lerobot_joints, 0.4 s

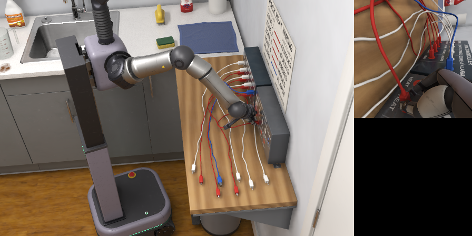R joints 127 32 -24 80 -109 49 5, 546 -400 51, 52 -23 -82, 34 94 -5, 2, tips 14 29 105, 14 49 106, 6 38 53, -8 36 47. Torso joints 846. Base. Camera -174 -1566 1328, 23 70 -68, 93 -35 -5
{"j1.pos": 126.9, "j2.pos": 31.6, "j3.pos": -23.7, "j4.pos": 79.6, "j5.pos": -109.5, "j6.pos": 48.6, "j7.pos": 5.5, "grip.pos": 2, "thumb_x.pos": 14.3, "thumb_y.pos": 29.3, "thumb_z.pos": 104.6, "index_x.pos": 13.9, "index_y.pos": 48.9, "index_z.pos": 105.9, "middle_x.pos": 5.5, "middle_y.pos": 38.0, "middle_z.pos": 52.9, "ring_x.pos": -8.2, "ring_y.pos": 35.9, "ring_z.pos": 47.3, "t1.pos": 845.7, "forward.pos": 0.0, "left.pos": 0.0, "turn_left.pos": 0.0}

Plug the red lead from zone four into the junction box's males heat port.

{"j1.pos": 123.6, "j2.pos": 31.0, "j3.pos": -23.3, "j4.pos": 74.3, "j5.pos": -110.5, "j6.pos": 50.1, "j7.pos": 8.0, "grip.pos": 0, "thumb_x.pos": 17.8, "thumb_y.pos": 62.6, "thumb_z.pos": 86.1, "index_x.pos": 20.7, "index_y.pos": 15.2, "index_z.pos": 85.0, "middle_x.pos": 5.5, "middle_y.pos": 38.0, "middle_z.pos": 52.3, "ring_x.pos": -8.1, "ring_y.pos": 35.2, "ring_z.pos": 47.9, "t1.pos": 845.7, "forward.pos": 0.1, "left.pos": -0.1, "turn_left.pos": 0.0}
